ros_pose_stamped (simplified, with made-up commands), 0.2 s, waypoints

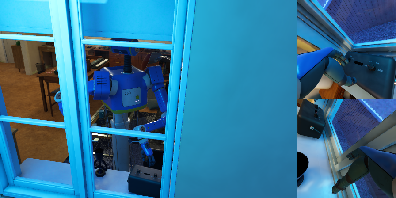R 288 -423 220, 0 0 -100, 100 0 0, 96, tips 15 -12 123, 21 106 124, 4 106 125. L 492 -65 218, -1 0 -100, -98 -21 1, 54, tips 15 -12 124, 21 -80 125, 4 -82 125. Camera 1534 -682 1202, -79 46 -39, 49 87 4
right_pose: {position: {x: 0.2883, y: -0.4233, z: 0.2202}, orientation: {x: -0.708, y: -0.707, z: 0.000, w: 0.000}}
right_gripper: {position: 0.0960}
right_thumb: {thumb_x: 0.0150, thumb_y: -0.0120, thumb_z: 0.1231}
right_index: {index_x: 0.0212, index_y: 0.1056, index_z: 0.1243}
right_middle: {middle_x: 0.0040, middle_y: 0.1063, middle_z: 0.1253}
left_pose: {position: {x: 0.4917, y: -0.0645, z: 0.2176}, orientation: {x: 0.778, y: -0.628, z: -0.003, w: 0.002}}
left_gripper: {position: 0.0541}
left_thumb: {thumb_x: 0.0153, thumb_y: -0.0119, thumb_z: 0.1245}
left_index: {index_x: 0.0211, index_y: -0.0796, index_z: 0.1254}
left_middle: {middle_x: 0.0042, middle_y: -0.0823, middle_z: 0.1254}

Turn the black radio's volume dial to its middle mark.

right_pose: {position: {x: 0.2878, y: -0.4231, z: 0.2192}, orientation: {x: -0.708, y: -0.707, z: 0.000, w: 0.000}}
left_pose: {position: {x: 0.5584, y: -0.0511, z: 0.2122}, orientation: {x: 0.850, y: -0.527, z: -0.001, w: 0.000}}
left_gripper: {position: 0.0368}
left_thumb: {thumb_x: 0.0153, thumb_y: -0.0219, thumb_z: 0.1245}
left_index: {index_x: 0.0211, index_y: -0.0719, index_z: 0.1254}
left_middle: {middle_x: 0.0042, middle_y: -0.0713, middle_z: 0.1254}
